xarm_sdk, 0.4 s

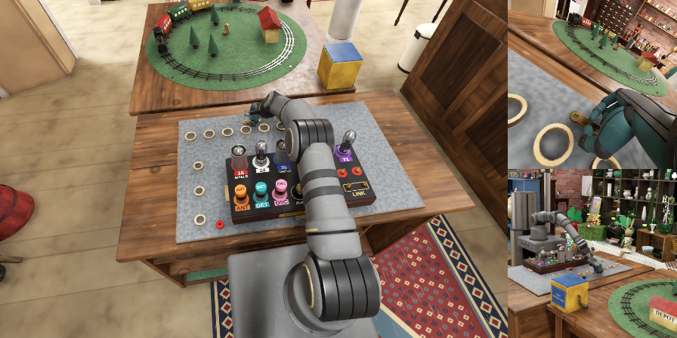R 703 52 18, 1 29 -96, 100 -3 0, 4, tips 15 26 90, 16 48 91, 5 37 55. Base. Head -9 56. Camera 11 148 725, 55 -8 -83, -15 -99 0
arm.set_servo_cartesian([703.4, 52.4, 17.7, 179.9, -17.0, 88.2])
arm.set_gripper_position(43)
arm.move_thumb(14.9, 26.0, 90.1)
arm.move_index(15.7, 48.4, 91.4)
arm.move_middle(5.3, 36.9, 54.7)
base.move(0.0, 0.0, 0.0)
head.move(-8.6, 56.2)

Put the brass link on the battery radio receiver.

arm.set_servo_cartesian([682.1, 36.7, 93.7, 179.9, -17.0, 88.2])
arm.set_gripper_position(9)
arm.move_thumb(15.0, 28.0, 89.0)
arm.move_index(15.8, 46.5, 90.4)
arm.move_middle(5.3, 36.9, 56.8)
base.move(0.0, -0.1, 0.0)
